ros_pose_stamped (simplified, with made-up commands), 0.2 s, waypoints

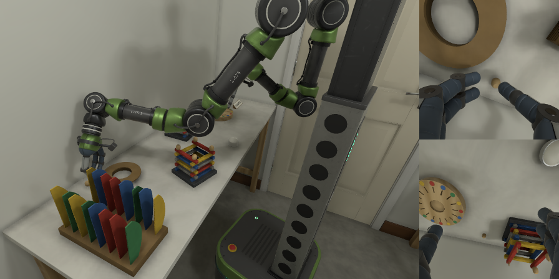R 410 -95 973, 30 0 -95, -45 88 -14, 125, tips 0 -72 145, 12 71 146, -12 70 146. L 522 584 843, 10 6 -99, -54 84 -1, 23, tips 0 21 145, 12 -20 147, -12 -19 147. Base. Camera -204 877 1381, 52 -70 -50, -78 -62 5
right_pose: {position: {x: 0.4100, y: -0.0950, z: 0.9727}, orientation: {x: -0.241, y: 0.958, z: -0.037, w: 0.149}}
right_gripper: {position: 0.1251}
right_thumb: {thumb_x: 0.0000, thumb_y: -0.0716, thumb_z: 0.1454}
right_index: {index_x: 0.0115, index_y: 0.0708, index_z: 0.1465}
right_middle: {middle_x: -0.0115, middle_y: 0.0704, middle_z: 0.1464}
left_pose: {position: {x: 0.5218, y: 0.5844, z: 0.8433}, orientation: {x: -0.282, y: 0.957, z: 0.013, w: 0.058}}
left_gripper: {position: 0.0232}
left_thumb: {thumb_x: 0.0000, thumb_y: 0.0208, thumb_z: 0.1452}
left_index: {index_x: 0.0115, index_y: -0.0196, index_z: 0.1465}
left_middle: {middle_x: -0.0115, middle_y: -0.0194, middle_z: 0.1466}
base: {forward: 0.0000, left: 0.0000, turn_left: 0.000}

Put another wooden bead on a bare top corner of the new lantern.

right_pose: {position: {x: 0.4106, y: -0.0950, z: 0.9725}, orientation: {x: -0.241, y: 0.958, z: -0.036, w: 0.149}}
right_thumb: {thumb_x: 0.0000, thumb_y: -0.0720, thumb_z: 0.1455}
right_index: {index_x: 0.0115, index_y: 0.0704, index_z: 0.1462}
right_middle: {middle_x: -0.0115, middle_y: 0.0705, middle_z: 0.1463}
left_pose: {position: {x: 0.5303, y: 0.6107, z: 0.8322}, orientation: {x: -0.247, y: 0.967, z: 0.017, w: 0.064}}
left_gripper: {position: 0.0233}
left_thumb: {thumb_x: 0.0000, thumb_y: 0.0205, thumb_z: 0.1452}
left_index: {index_x: 0.0115, index_y: -0.0197, index_z: 0.1464}
left_middle: {middle_x: -0.0115, middle_y: -0.0188, middle_z: 0.1465}
